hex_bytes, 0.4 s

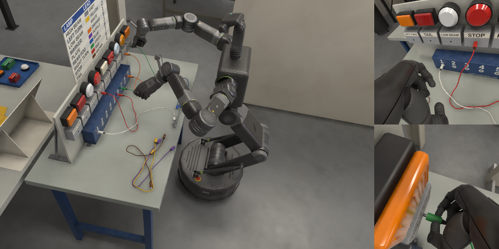R -272 1115 1706, -45 87 -20, 22 33 92, 2, tips 18 34 106, 18 56 108, 6 45 62, -10 43 55, -22 42 50. L -143 1021 1148, -17 94 30, 87 0 49, 18, tips 17 -24 106, 17 -70 108, 7 -44 74, -10 -40 66, -21 -39 60. Base. Camera 1299, 6 73 68, 100 -8 0

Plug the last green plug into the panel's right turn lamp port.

8367F980B7F17FE828FFF80E8697AA8177B77B68008008008008008008008008007FD8047FD800800800CE7800800800800800800800800800800800800800800800800800800
